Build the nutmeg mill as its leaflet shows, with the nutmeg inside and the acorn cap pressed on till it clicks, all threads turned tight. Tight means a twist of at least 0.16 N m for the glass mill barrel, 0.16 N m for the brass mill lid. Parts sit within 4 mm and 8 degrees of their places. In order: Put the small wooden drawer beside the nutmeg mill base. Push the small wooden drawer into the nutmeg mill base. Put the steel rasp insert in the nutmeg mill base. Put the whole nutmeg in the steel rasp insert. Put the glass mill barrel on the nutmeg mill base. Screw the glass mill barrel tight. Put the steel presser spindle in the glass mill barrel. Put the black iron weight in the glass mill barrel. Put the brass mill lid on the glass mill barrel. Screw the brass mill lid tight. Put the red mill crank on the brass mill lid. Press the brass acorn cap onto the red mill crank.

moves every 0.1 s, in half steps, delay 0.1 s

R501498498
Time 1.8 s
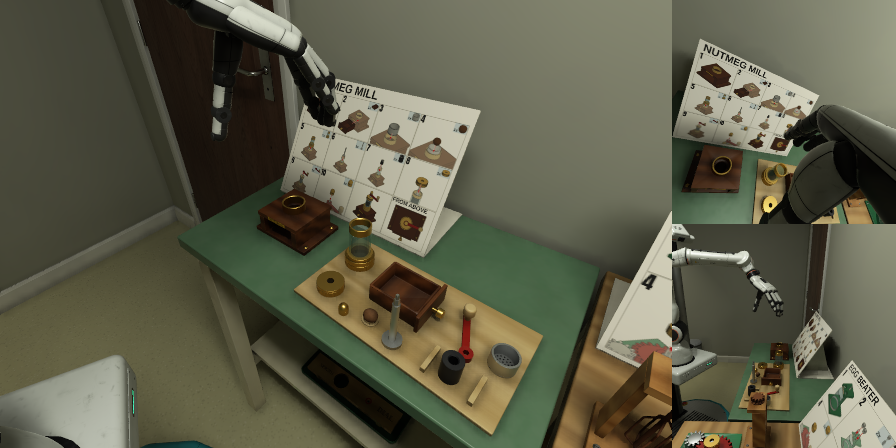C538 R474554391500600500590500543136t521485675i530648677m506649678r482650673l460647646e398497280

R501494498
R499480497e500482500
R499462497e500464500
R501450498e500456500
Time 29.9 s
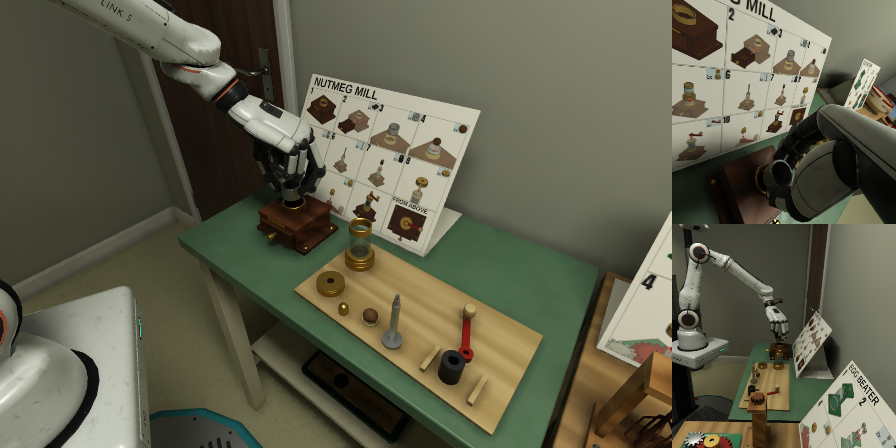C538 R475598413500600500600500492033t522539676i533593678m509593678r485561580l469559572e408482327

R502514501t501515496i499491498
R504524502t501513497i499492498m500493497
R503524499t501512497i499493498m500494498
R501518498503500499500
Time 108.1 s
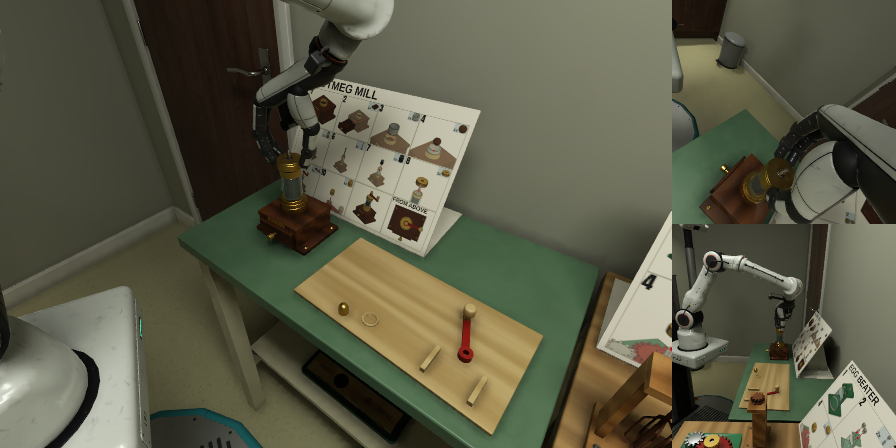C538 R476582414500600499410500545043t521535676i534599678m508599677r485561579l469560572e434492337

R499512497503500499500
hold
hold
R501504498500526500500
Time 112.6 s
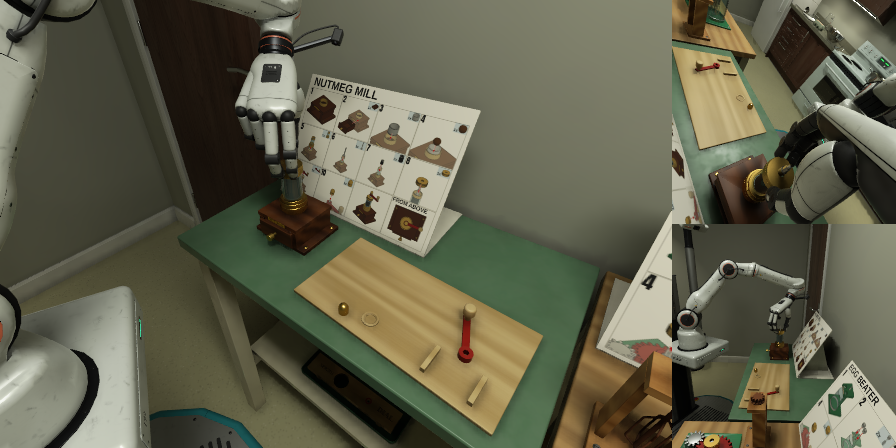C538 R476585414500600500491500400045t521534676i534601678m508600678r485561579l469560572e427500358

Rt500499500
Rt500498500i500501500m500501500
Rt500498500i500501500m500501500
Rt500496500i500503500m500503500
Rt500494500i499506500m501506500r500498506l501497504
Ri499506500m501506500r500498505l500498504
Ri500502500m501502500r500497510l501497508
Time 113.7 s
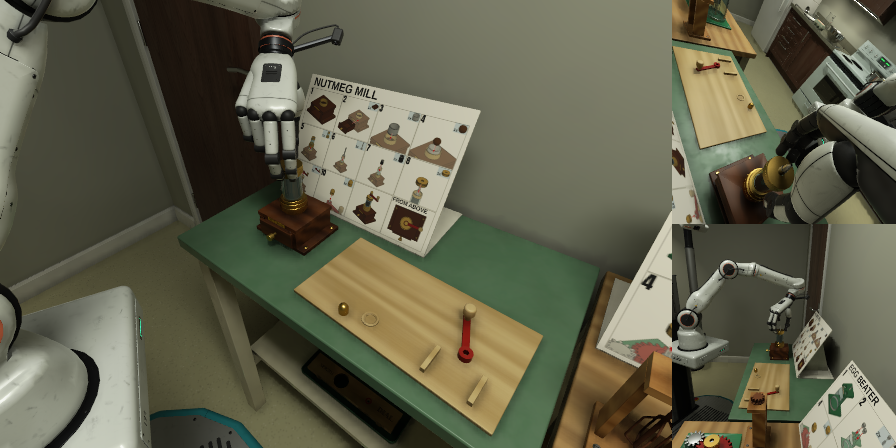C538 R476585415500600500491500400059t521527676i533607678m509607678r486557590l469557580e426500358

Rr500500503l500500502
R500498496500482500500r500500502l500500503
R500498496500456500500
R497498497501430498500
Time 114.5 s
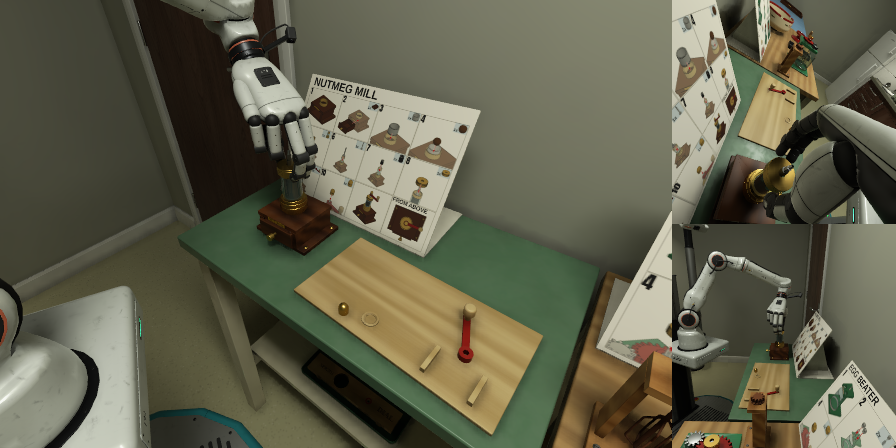C538 R476586414500600500564500423059t521527676i533607678m509607678r486557594l470555584e416490347

R498496495501398498500
R497496497501400498500
R498498495503402499500
R498498495503410499500
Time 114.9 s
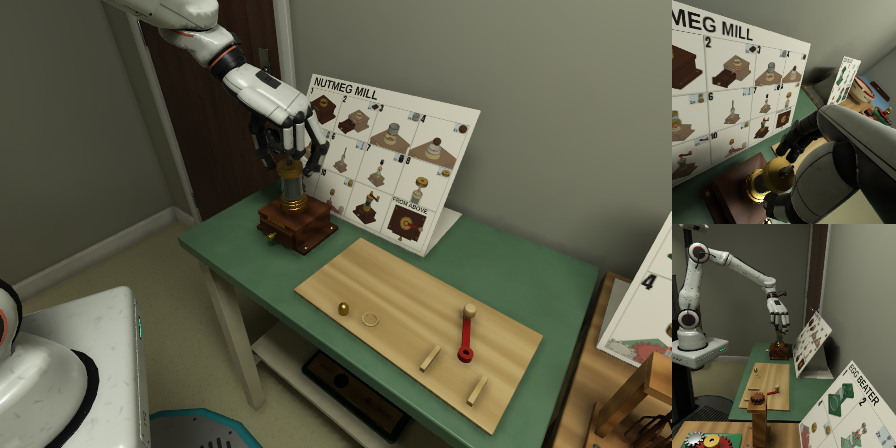C538 R476586414499600499599501489059t521527676i533607678m509607678r486557594l470555585e408482327

R498496495503422499500
R500496496503430499500
R502496496503442499500
R502496496503456499500
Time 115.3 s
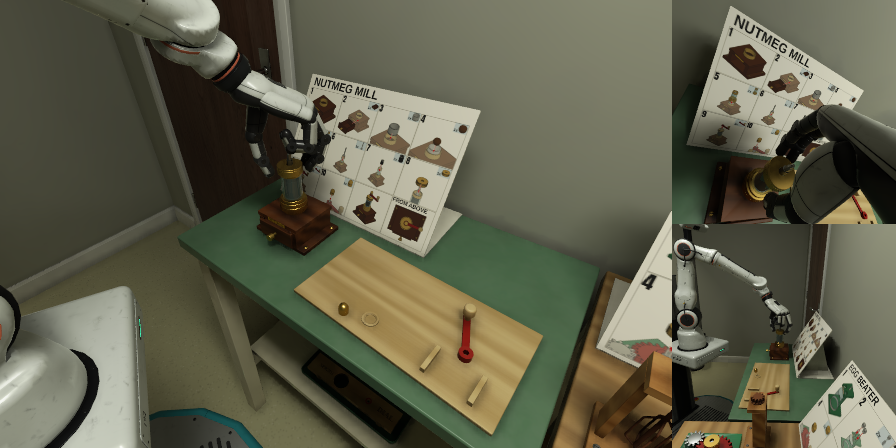C538 R475586413500600499589501546059t521527676i533607678m509607678r486557594l470555585e403479312

R502498496502464501500
R502498496504468502500
R502498496504468502500
R502498496502468501500
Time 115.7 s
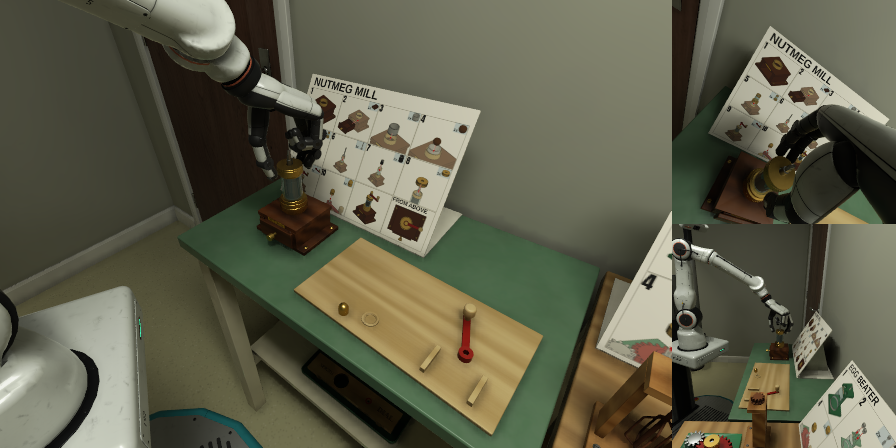C538 R475586413500600499572500569059t521527676i533607678m509607678r486557594l470555585e401479309

R501498498502466501500
R501498498502466501500
R503498497502466501500
R503498499502468501500
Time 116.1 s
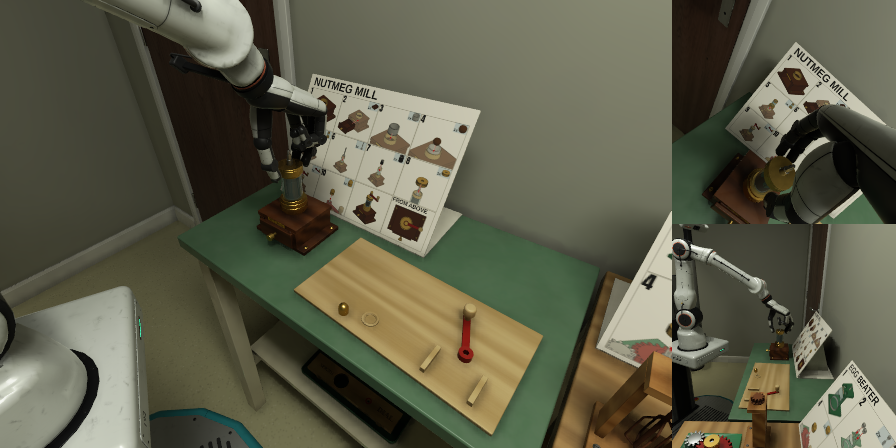C538 R476586413500600500552500586059t521527676i533607678m509607678r486557594l470555585e402479309

R501498498501468503500
R501498498501466503500
R501498498502460501500
R501498498500452500500
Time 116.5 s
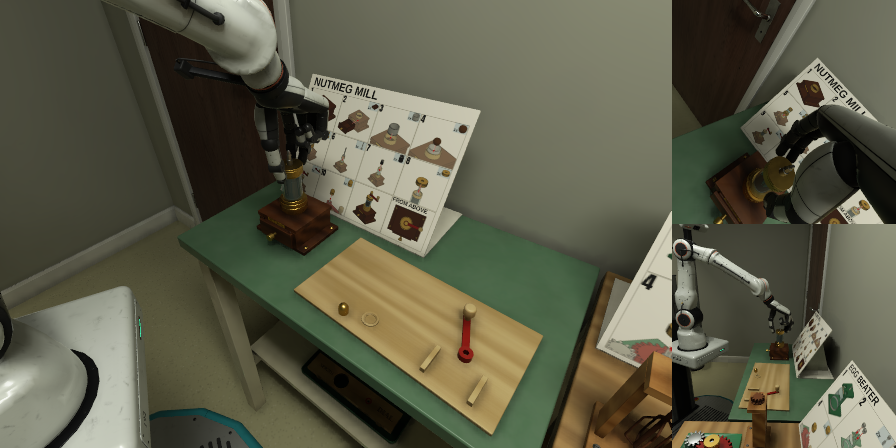C538 R476585413500600500527500596059t521527676i533607678m509607678r486557594l470555585e405479312

R503498499499448502500
R503498499501446503500
R503498499501434503500
R503498499499424502500
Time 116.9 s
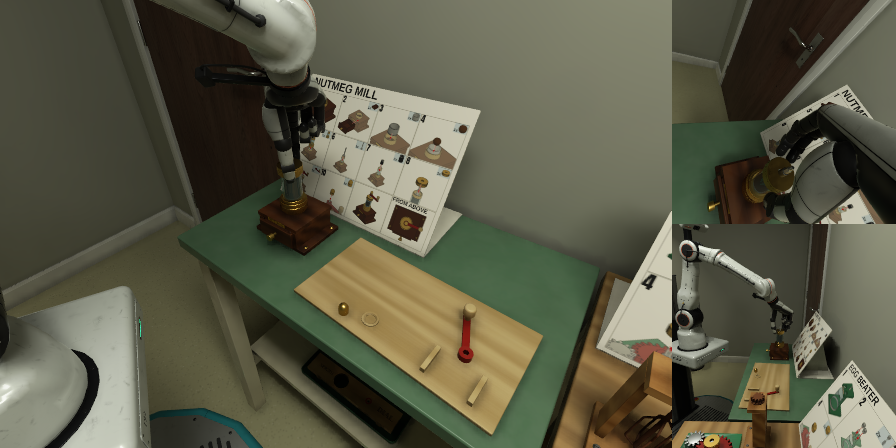C538 R476585413501600500486500599059t521527676i533607678m509607678r486557594l470555585e412481317

R503500499498414504500
R503500499497404503500
R503500499497412503500
R500500500496430505500
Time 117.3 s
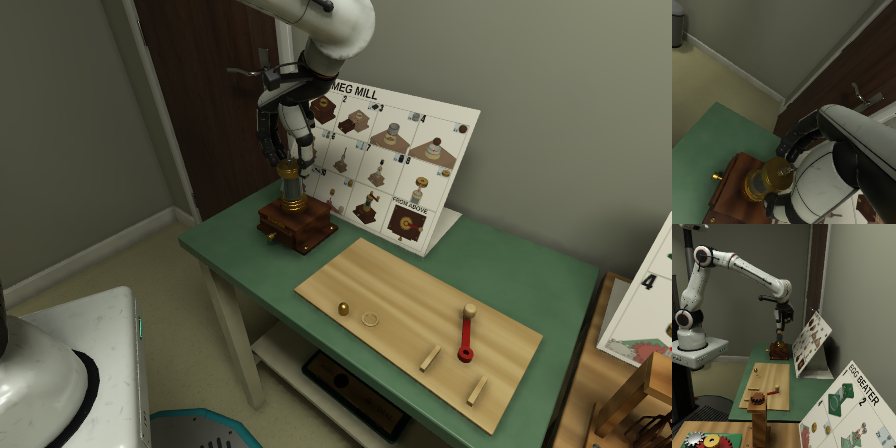C538 R477585414502600501426501568059t521527676i533607678m509607678r486557594l470555585e426486329

R501500498496454505500
R499500497497482503500
hold
hold
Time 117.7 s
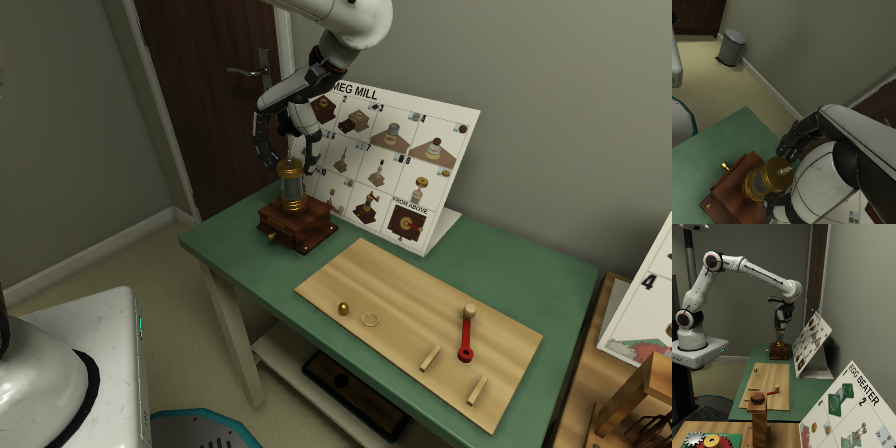C538 R477585414500600501411500545059t521527676i533607678m509607678r486557594l470555585e434492337

hold
hold
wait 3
Rt500502500i500496500m500496500
Rt500508500i500491500m500491500
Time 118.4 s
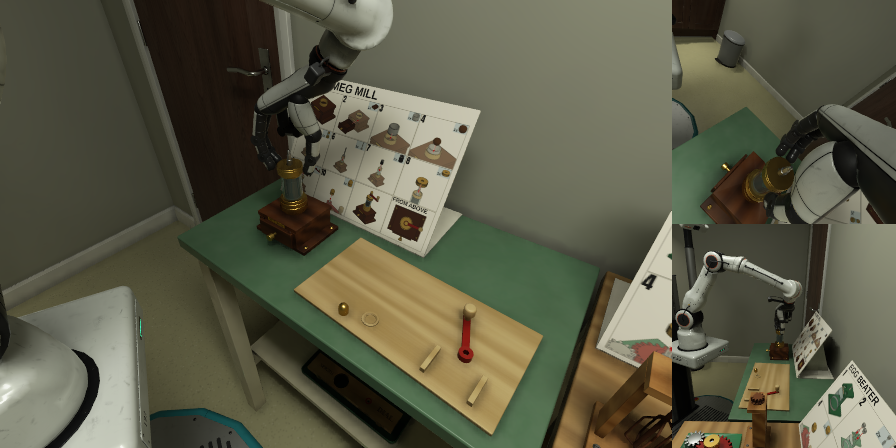C538 R476585414500600500411500545059t521527676i533607678m509607678r486557594l470555585e434492338

Rt501501500i500499500m500499500
Rt501510499i500496499m500496499r500500498l500501498
R500498496t502519496i499491498m500492497r500500496l501500496
Rt503533492i499483497m499484495r500500496l501501496
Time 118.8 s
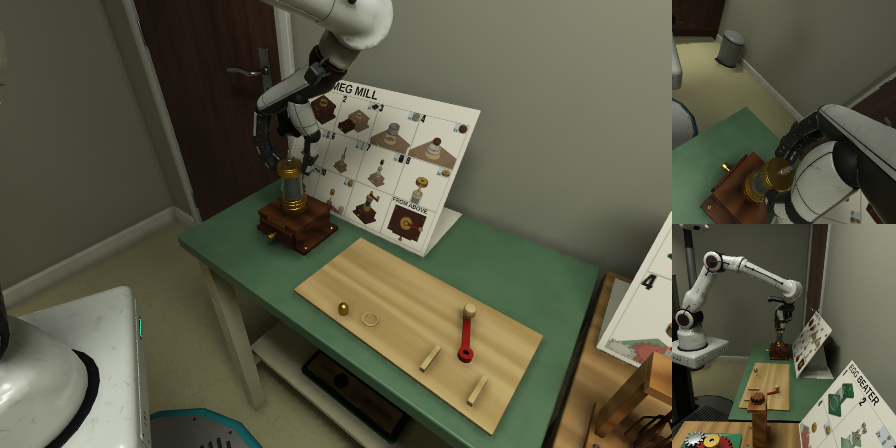C538 R476585414500600500411500545050t521532676i533602678m509603678r486557593l470555584e434492338

R497496497500504500500t503531491i498484496m499485495r500500496l501501496
R497496497500526500500t503531491i498483496m499484495r500500496l501501496
R496498494500554500500i498483496r500501496
R496498494503580499500r500501496l500501497
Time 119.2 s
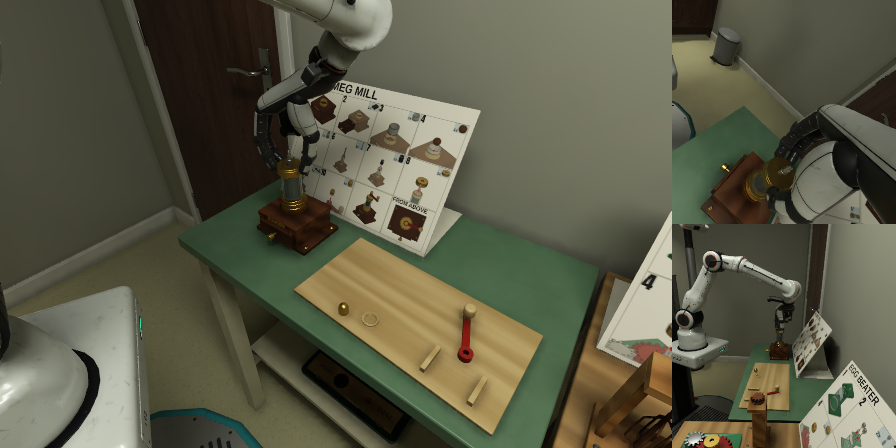C538 R477585414500600499415500552043t521536676i533600678m508599677r486557588l470557579e433491336

R496498494503594499500r500501496l500501497
R496498494503594499500
R496498494503586497500r500501496l500501497
R496498494503574497500
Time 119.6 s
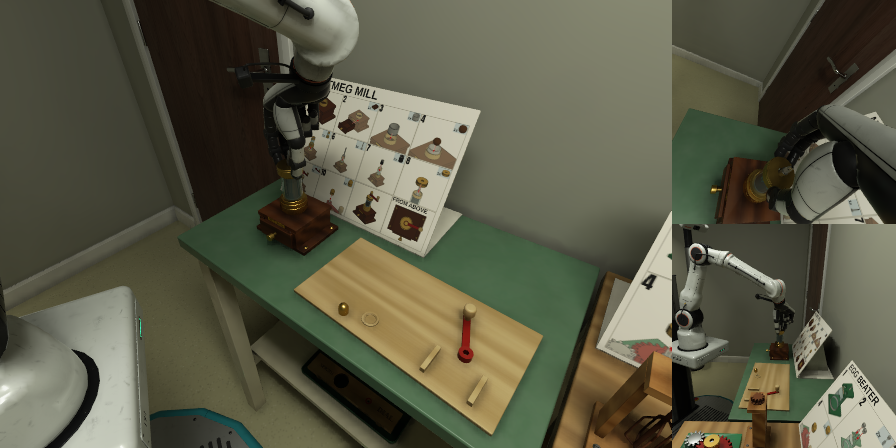C538 R476585413499600499464501593043t520536676i534599678m508599677r486558583l470558575e420483324

R495498496503562497500
R497498497502554496500t505530491r499502498l500501499
R497500497501550498500
R495500496501544498500
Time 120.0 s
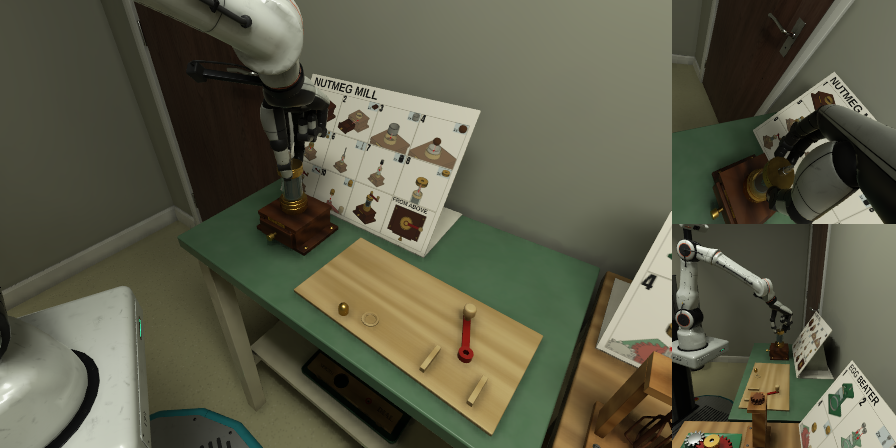C538 R476585413499600500514501599042t521536676i534600678m508600677r486559580l469559573e408480315

R495500496501538498500
R497500497499534497500
R497500497499532497500
R497500497501532498500t503529492r500501499
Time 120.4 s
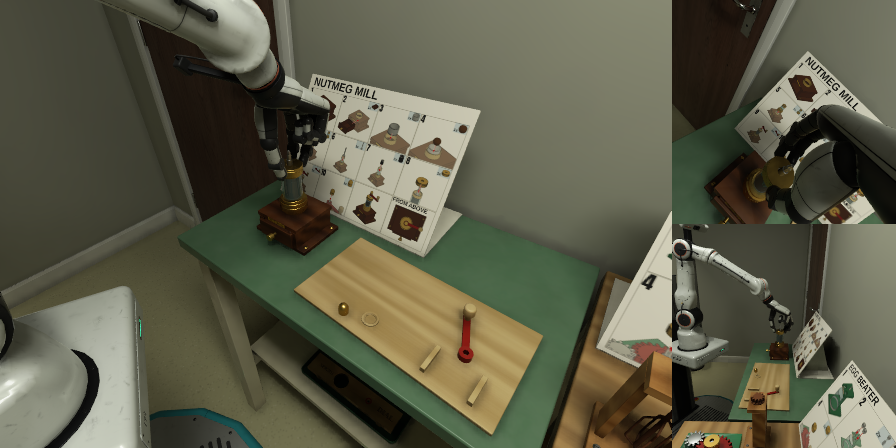C538 R476585413499600500544501590042t522536676i534600678m508600677r486560580l469560572e403479311

R497500497501532498500
R497500497498534499500
R497500497498534499500
R497500497499534497500
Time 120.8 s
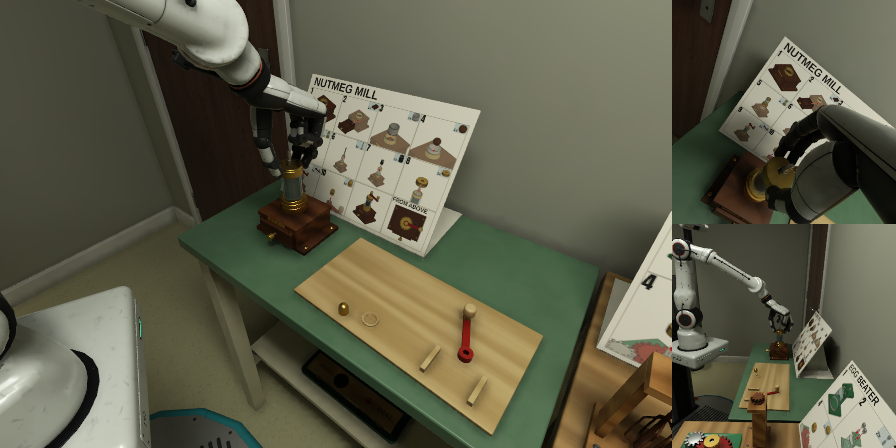C538 R476585413499600500565500576042t522536676i534600678m508600677r486561579l469560572e401479309

R497500497501534498500
R499500497500534500500
R499500497498536499500
R499500497498548499500t502528492m500486496
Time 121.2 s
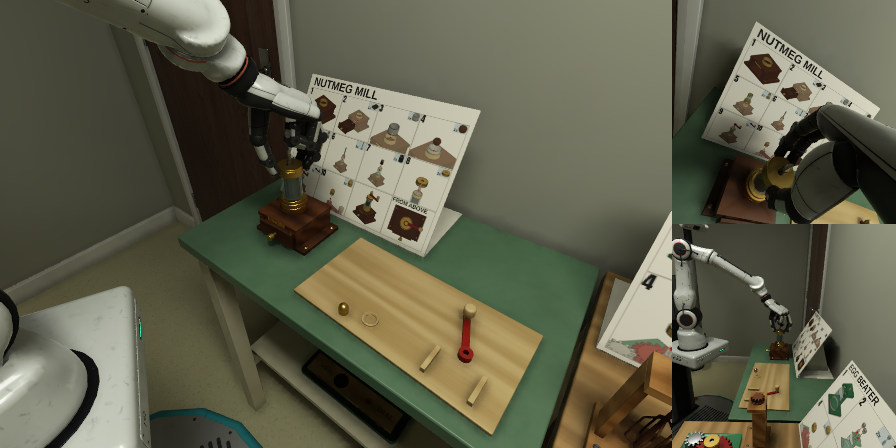C538 R476585413499600501582500557042t522536676i534600678m508600677r486561579l469560572e401479309

R499500497499562497500
R499500497499570497500
R500500500498580499500
R500498500497590501500
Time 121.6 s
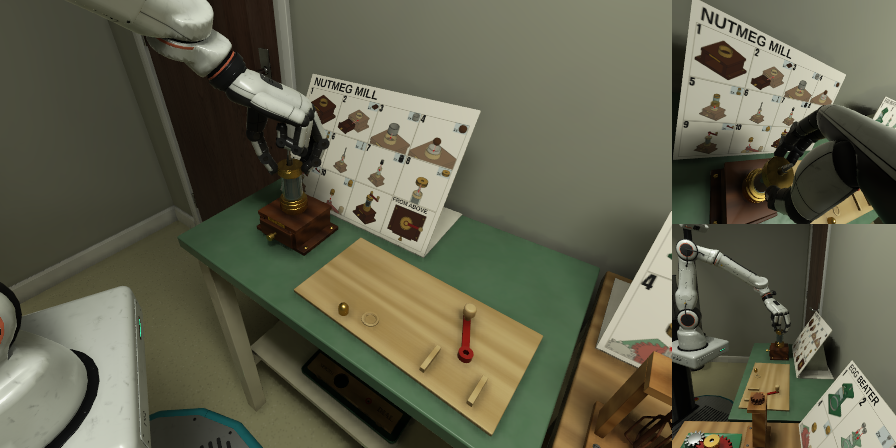C538 R475585413500600501599500516043t522536676i534600678m509599678r486561579l469560572e404480316

R500498500497596501500
R502498501498600499500t501528492i497484496
R503498499497598501500
R503498499497600501500m500488496
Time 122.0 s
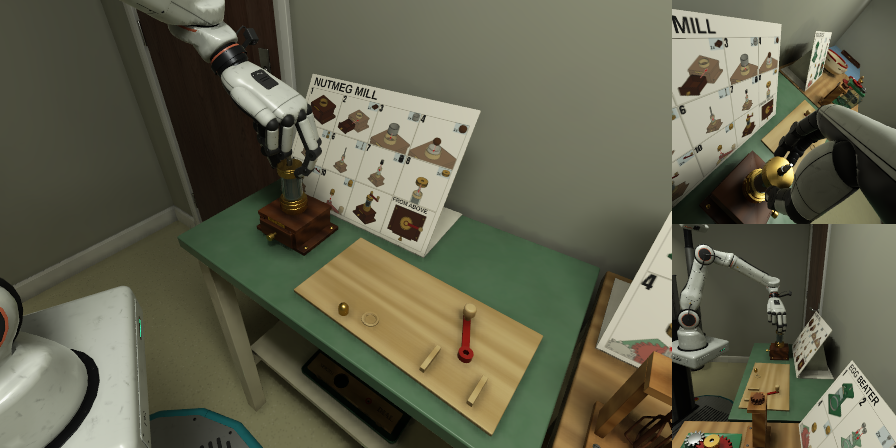C538 R475585414500600501584500446043t522535676i534600678m509599678r486561579l469560572e410484335

R503498499499600502500t501528493
R503498499499598502500
R503498499499586502500
R501498498499566502500t502528493i498486497
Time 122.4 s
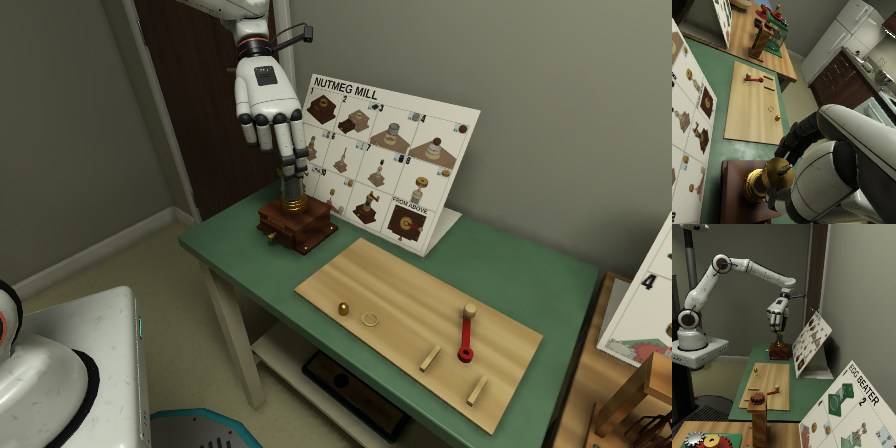C538 R476585414501600501523500403043t521535676i533599678m509599678r486561579l469560572e421495353

R501498498501538503500t503526493
R501498498501512503500
Rt503525493i498486497m500488496
R499498497500500500500
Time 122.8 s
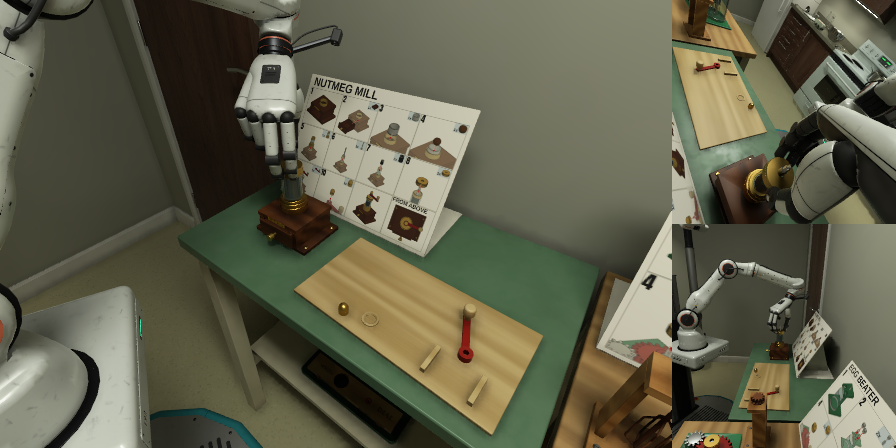C538 R476586414500600500491500400043t521535676i533600678m509599678r486561579l469560572e426500358

Rm500489496
hold
Rt502520495i499489497m500491497
Rt501508498i500496499m500496499
Rt500499500i500501500m500501500
Rt500499500
Rt500498500i499502500m500502500
Rt500498500i500502500m500502500
Rt500495500i500505500m500505500r500499501l500499501
Rt500494500i500506500m500506500r500499505l501497504
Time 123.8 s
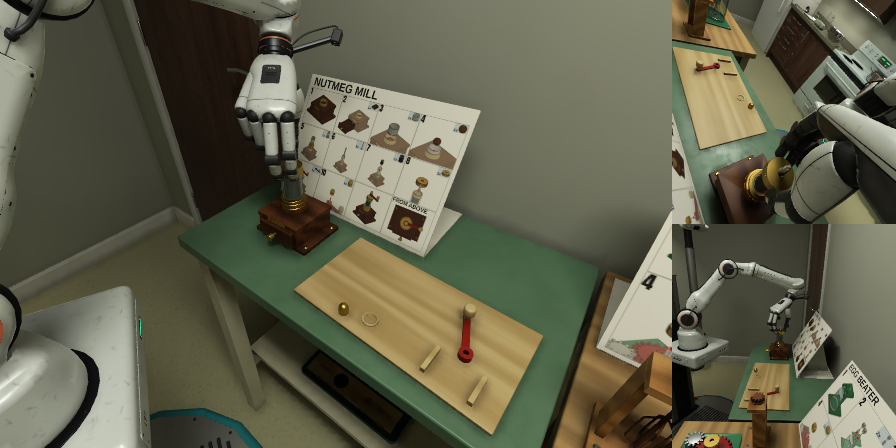C538 R476585414500600500491500400049t521532676i533602678m509602678r486561579l469560572e426500358

Ri500503500m500504500r500498505l502496506
Rm500501500r500498510l501498507
hold
Rr500500505l500500503
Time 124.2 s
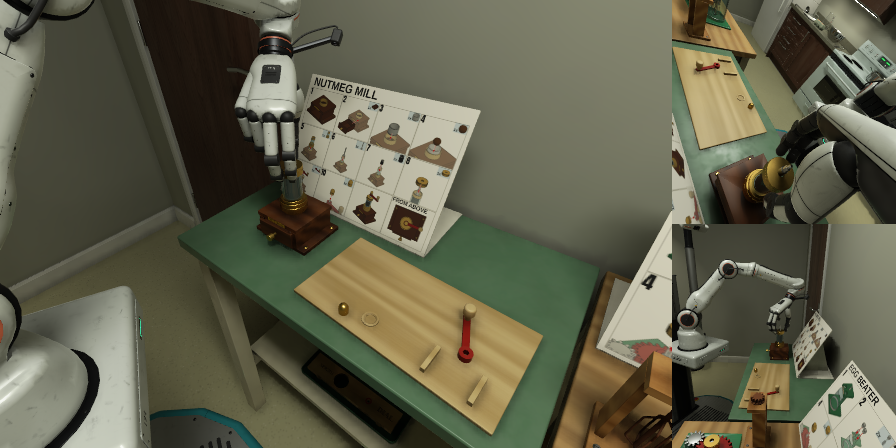C538 R476586414500600500491500400059t521526676i533607678m509607678r486558586l470556578e426500358

Rr500500503l500500502
Rr500500503l501500502
R499498497500498500500l501500502
R499498497500476500500l501500502
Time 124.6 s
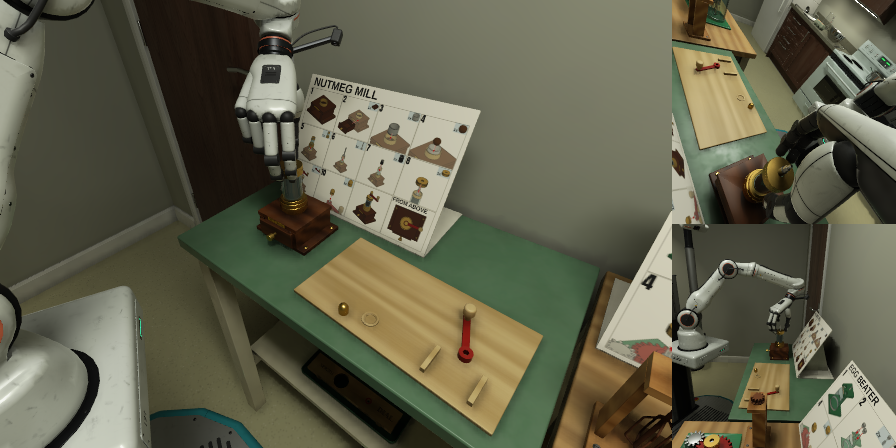C538 R476586414500600500491500400059t521526676i533607678m509607678r486557593l469556582e426500358

R499498497500450500500l500500502
R498496495500426500500
R498496495500408500500
R497496497501402498500
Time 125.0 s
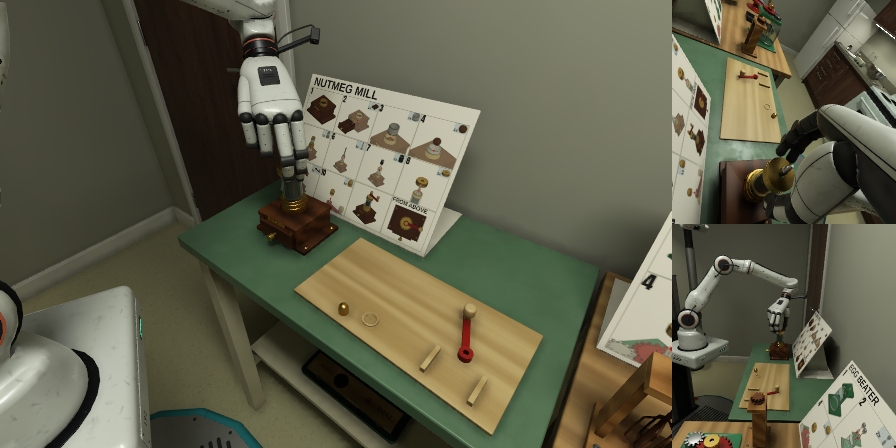C538 R476586414499600500534500406059t521526676i533607678m509607678r486558593l469556584e421495353

R497498497501398498500
R496496494501400498500
R496496494501402498500
R498496495502402496500
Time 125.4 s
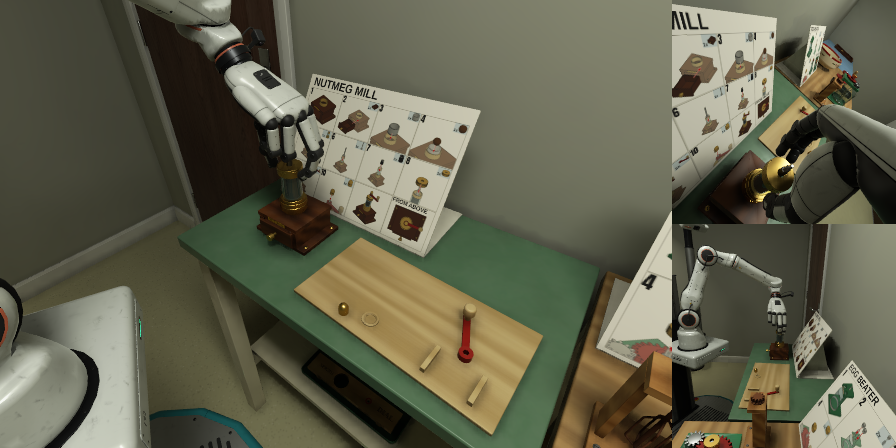C538 R476586414499600499590501456059t521526676i533607678m509607678r486558593l469556584e411485336

R498498495503402499500
R498498495503412499500
R500498496503424499500
R500498496503432499500
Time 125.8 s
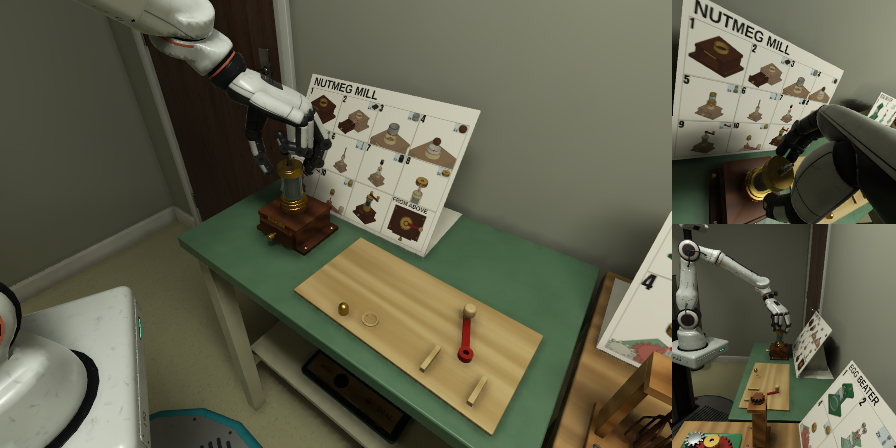C538 R475586413499600499597501525059t521526676i533607678m509607678r486558593l469556584e404480317

R502496496504446500500
R502496496504460500500
R502496496502464501500
R502496496502468501500
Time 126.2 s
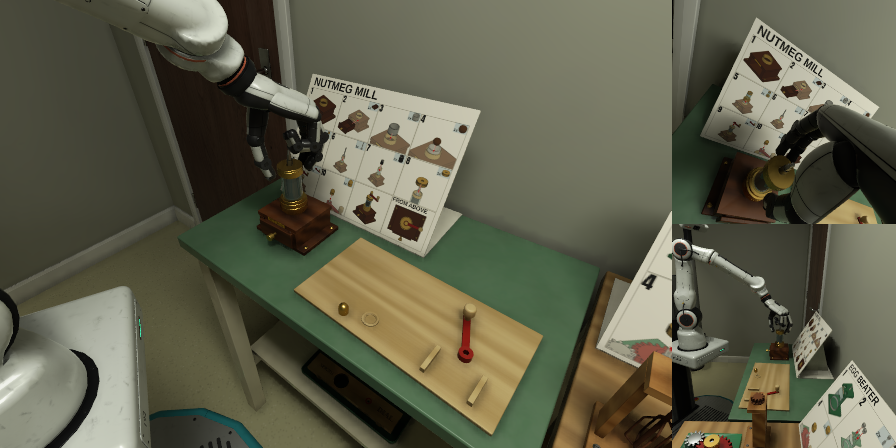C538 R475586413500600499580501561059t521526676i533607678m509607678r486558593l469556584e401479310

R502498496502468501500
R502500496502466501500
R501498498502466501500
R501498498502468501500
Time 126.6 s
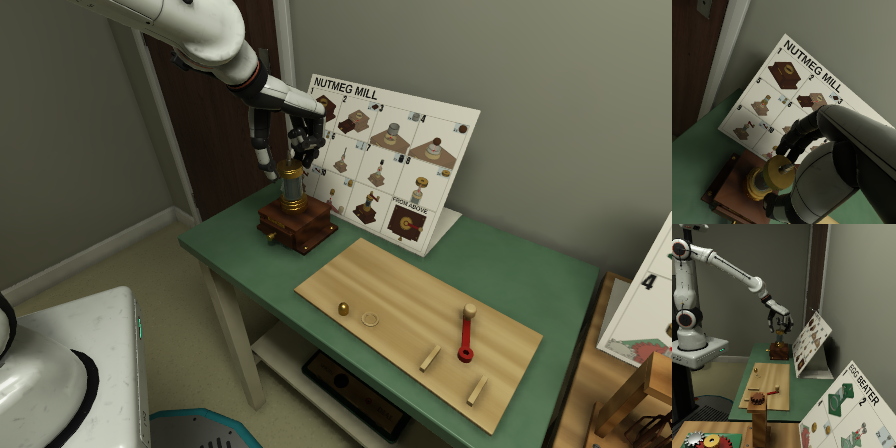C538 R475586413500600499561501579059t521526676i533607678m509607678r486558593l469556584e401479309

R501498498502468501500
R501498498501466503500
R501498498501466503500
R501498498502466501500
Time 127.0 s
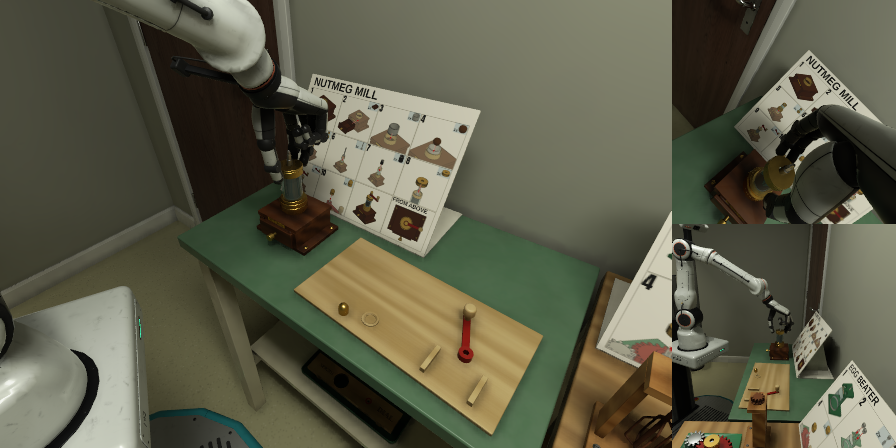C538 R476586413500600499539501592059t521526676i533607678m509607678r486558593l469556584e403479310

R503498499502460501500
R503498499501452503500
R503498499501448503500
R501498498501444503500
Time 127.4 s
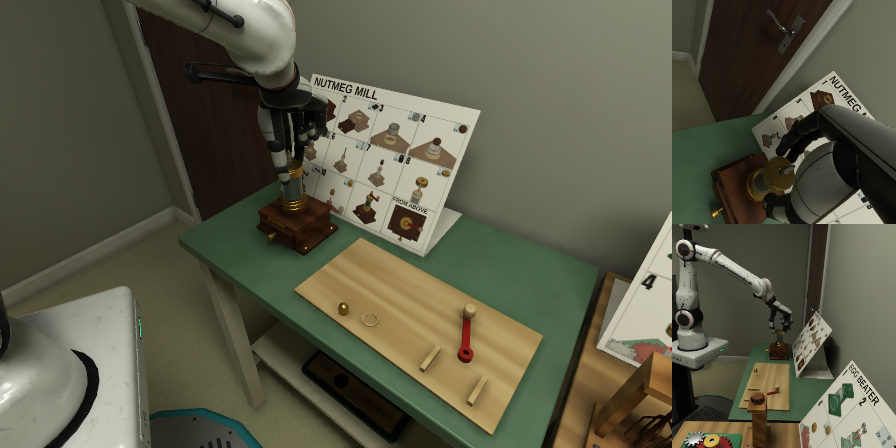C538 R476585413501600500507500600059t521526676i533607678m509607678r486558593l469556584e408480314

R501498498499432502500
R503500499499420502500
R503500499498412504500
R503500499498406504500
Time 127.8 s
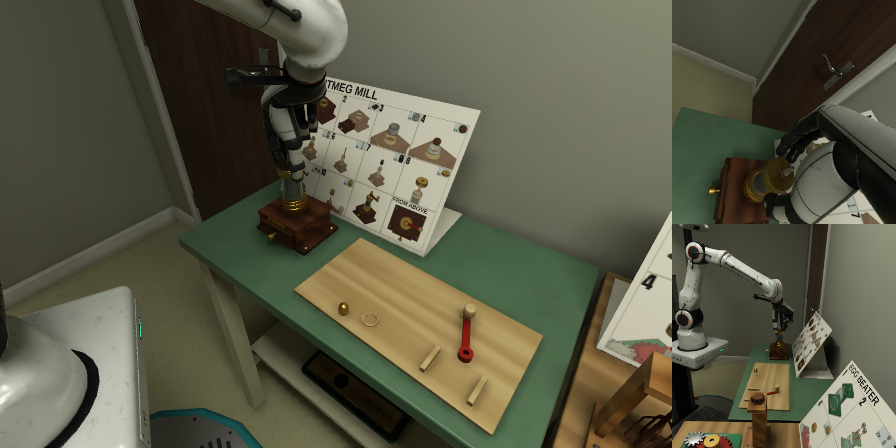C538 R476585413502600501453500588059t521526676i533607678m509607678r486558593l469556584e419483323

R501500498498414504500
R501500498497430503500
R501500498495458502500
hold
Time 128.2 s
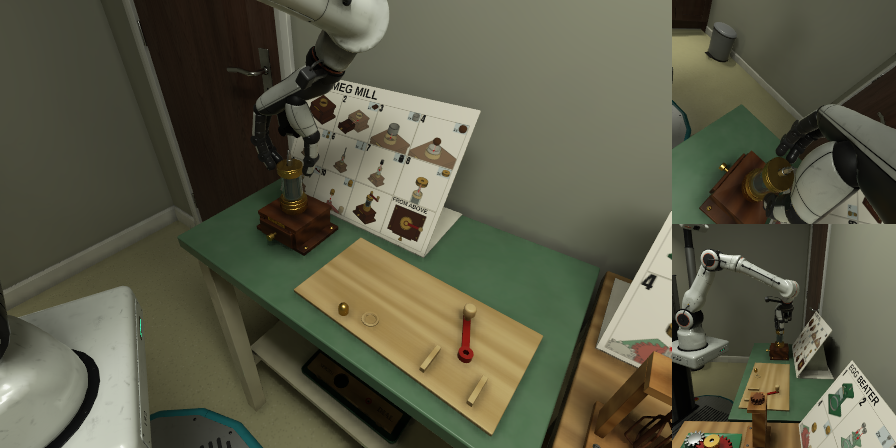C538 R476585414501600502412500547059t521526676i533607678m509607678r486558593l469556584e432490335

hold
hold
R499498497499500502500t500501500i500498500m500498500
Rt500507500i500493500m500492500
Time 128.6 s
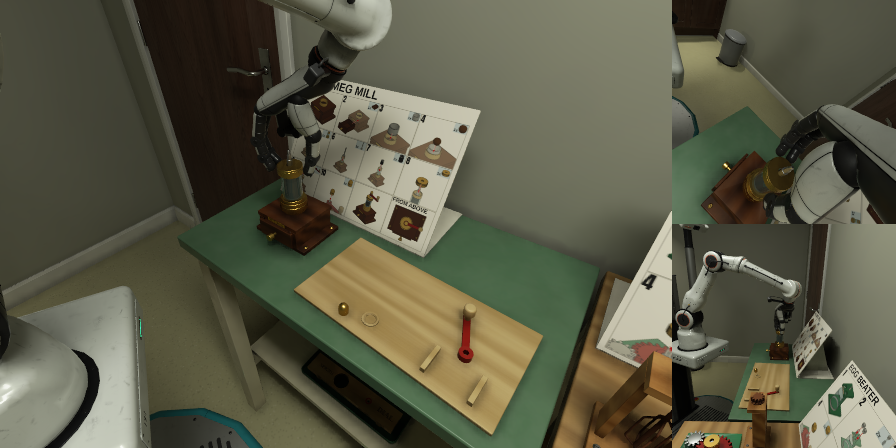C538 R476585414500600500411500545059t521526676i533607678m509607678r486558593l469556584e434492337

Rt500512500i500489500m500489500
Rt501507499i500497499m500497499l501500499
Rt501515497i499494498m500494497r500500496l501500497
Rt502526493i499489497m500489495l501501496
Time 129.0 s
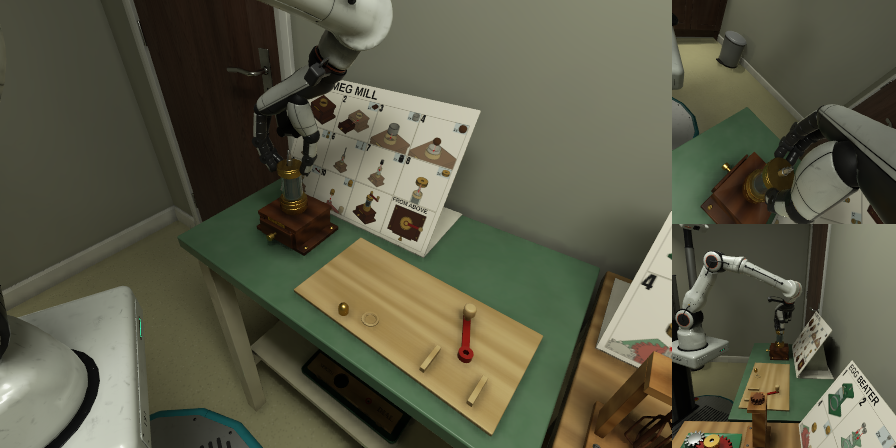C538 R476585414500600500410500544046t521533676i534601678m509601678r486558593l470556584e434492338

R499498497500502500500t503529492i498485497m500486495r500500496
R497496497500522500500t503530491i498483496m499484495r500500496l501501496
R496498498502546501500t503530492m499483495r500500496
R497498497503570499500r500501496l500501497
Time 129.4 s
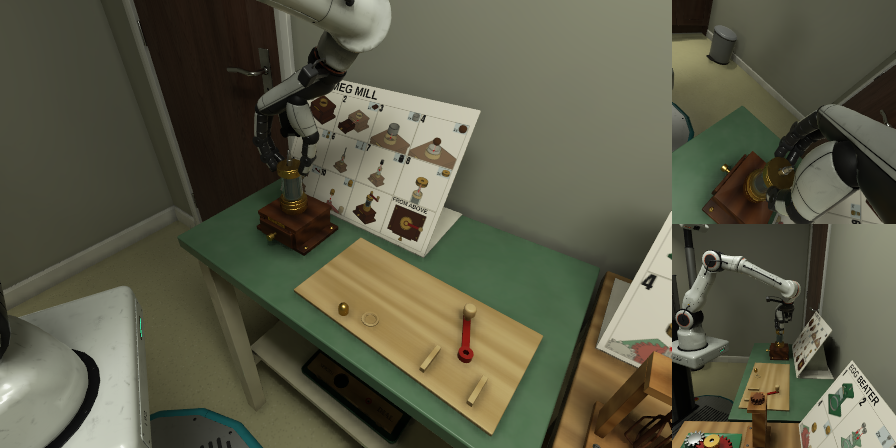C538 R476586414500600499416500555042t521536676i534599677m508599677r486558588l470557579e433491336

R497498497503590499500m500485495r500501496l500501497
R497500497503592499500
R498500495503588499500r499501496l500501497
R496500494503578497500
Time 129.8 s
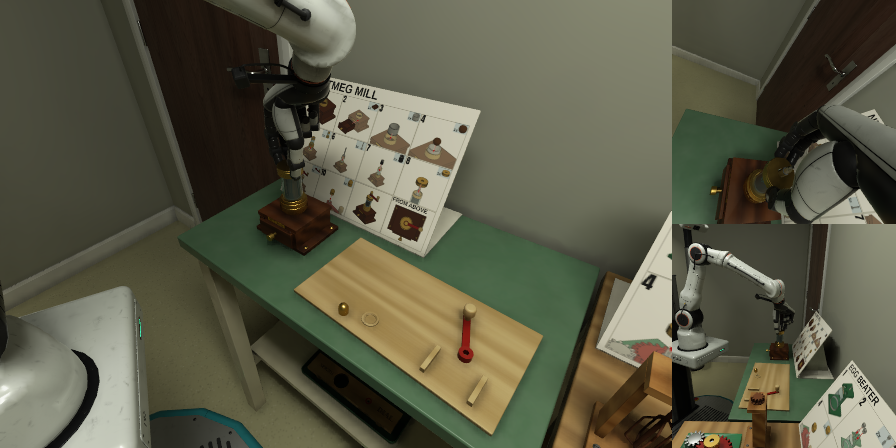C538 R476586413499600498467501594042t521535676i533599677m509599677r486558583l470558575e421483325

R495500496503564497500r499501497l500501497
R497500497503556497500
R498500495502552496500r500502498
R498500495501546498500
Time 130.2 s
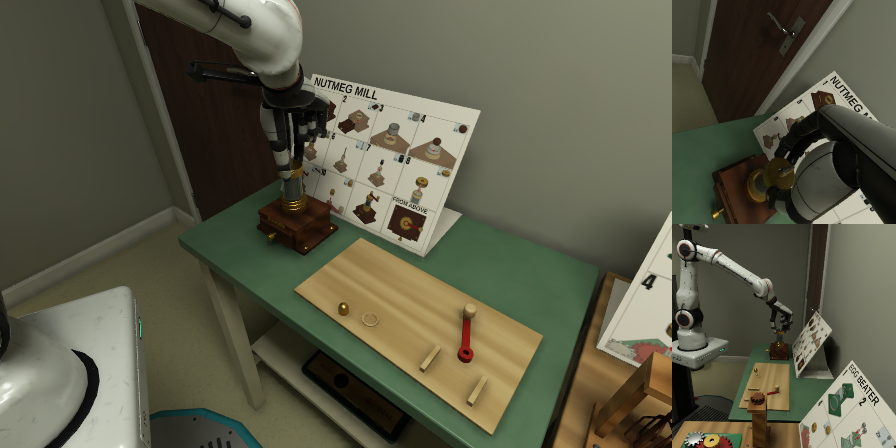C538 R476586413499600499515501599042t521536676i534599677m509599677r486559580l469559572e409480315

R497500497501538498500
R497500497501534498500
R498502495501532498500
R498502495499534497500
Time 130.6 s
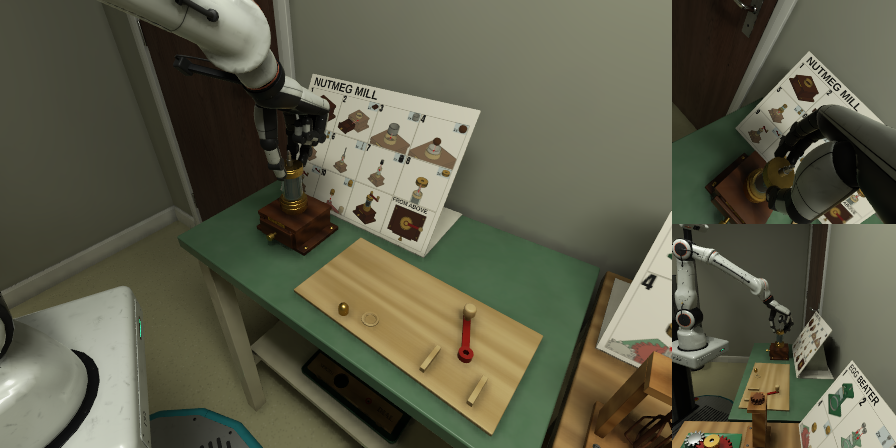C538 R476586413499600500543501590042t521536676i534599678m509600677r486560579l469559572e404479311

R498502495499534497500
R498502495501532498500
R498502495501532498500
R497502497499534497500t501528491m500484495
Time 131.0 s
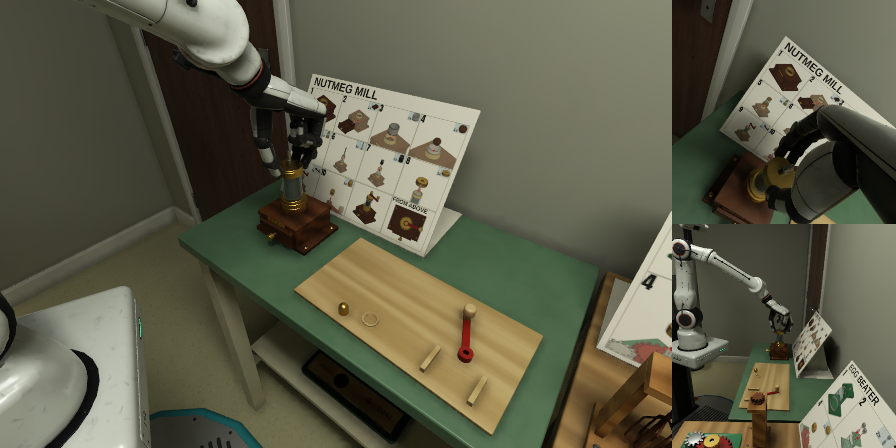C538 R476586413499600500565500576042t522536676i534600678m509600677r486560579l469559572e401479309

R500502496499534497500
R500502496498534499500
R500500496498534499500
R498500495499542497500t502529492
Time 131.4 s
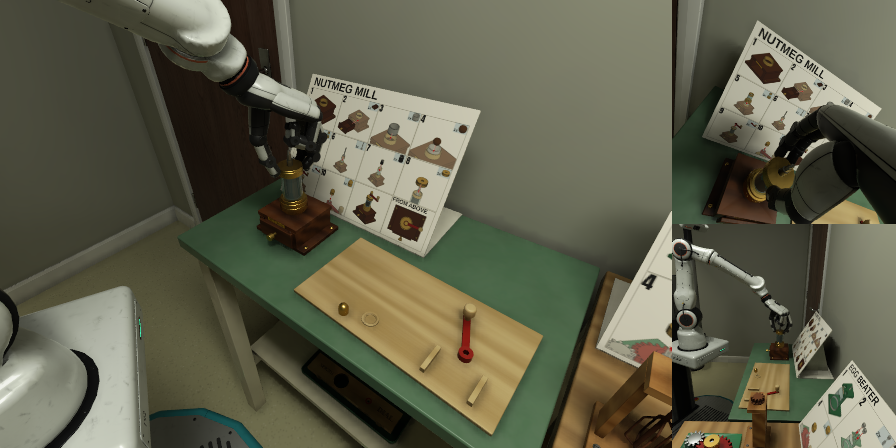C538 R475586413499600500582501557042t522536676i534600678m509600678r486560579l469559572e401479309

R500500496499556497500
R500500496500566500500
R500500496498574499500
R501500498498584499500
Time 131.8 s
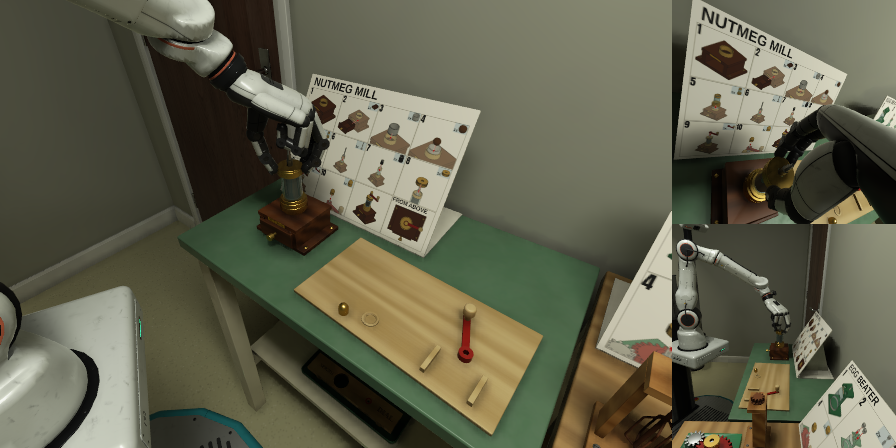C538 R475586413499600501599501516042t523536676i534600678m509600678r486560579l469559572e403480314

R501500498498594499500
R501500498497600501500
R501500498497598501500t500529492i498485497m499486496
R501500498497600501500
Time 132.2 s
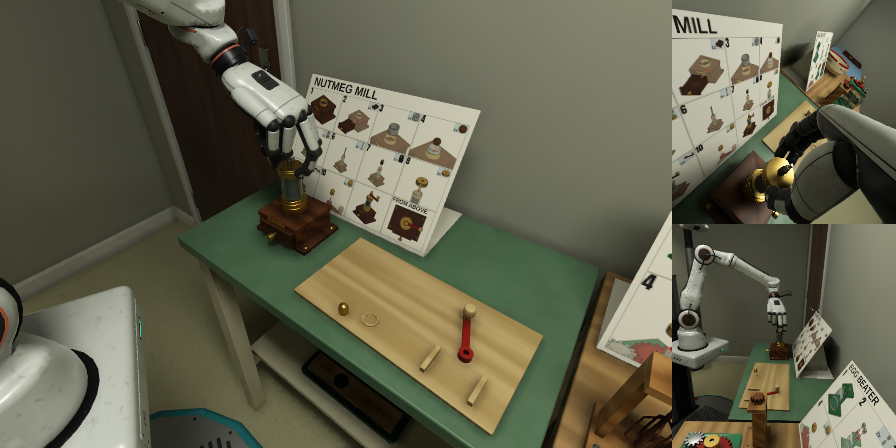C538 R475586414500600502584501446042t523535676i534599678m509599678r486560579l469559572e409483333

R501500498497590501500
R501500498497572503500t501528492m500487495
R499500497498556504500t503527493i498488497
R497500497499542502500t505525493m500487495
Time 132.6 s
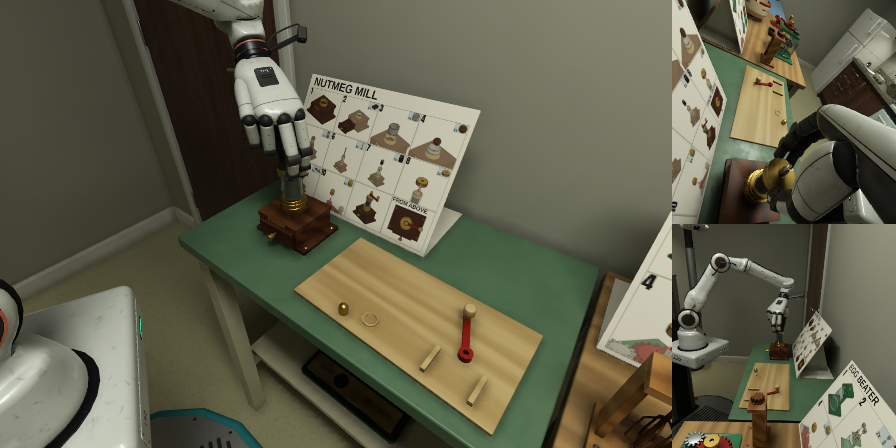C538 R476586414501600500536500407042t518535676i534598678m509600678r486560579l469559572e418492350

R497500497499536502500t506524494i498489497m499487496
R497500497499542502500t507524494
R497498497501544503500t509524494
R499498497501538503500t511524494
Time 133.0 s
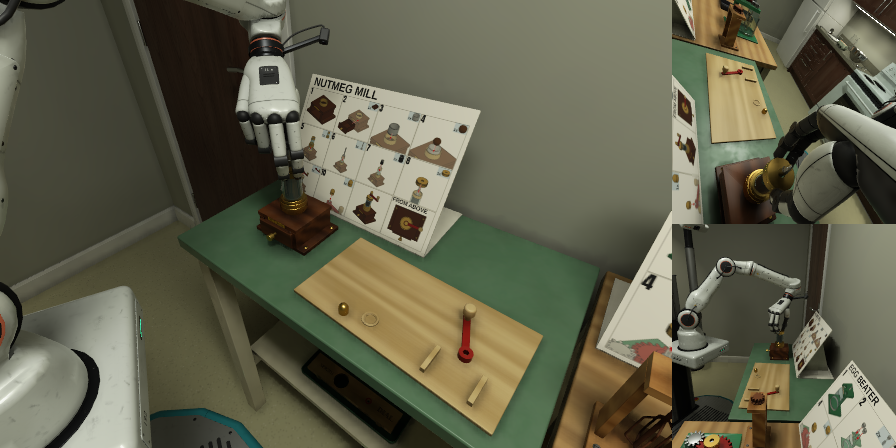C538 R476586414501600500507500400042t514536675i535598678m509600678r486560579l469559572e423497356

R499500497499526502500t513523495
R499500497500514500500
Rt516523495
R499498497
